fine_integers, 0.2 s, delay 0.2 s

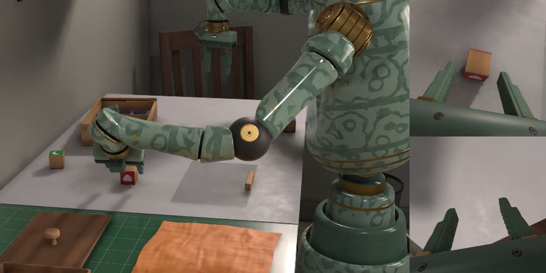R 439 -300 148, 0 0 -100, 94 -34 0, 58. L 569 288 48, 6 -71 -70, -100 -7 -2, 57. Base. Camera 138 1732 650, 16 -93 -33, -99 -16 0
43946,-29962,14840,25694,18052,74,5786,56947,28761,4762,18210,-17187,7775,5747,0,0,0

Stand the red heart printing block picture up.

43940,-29944,14824,25711,18034,70,5786,57068,27591,2729,18248,-17197,7783,5747,7,12,-4
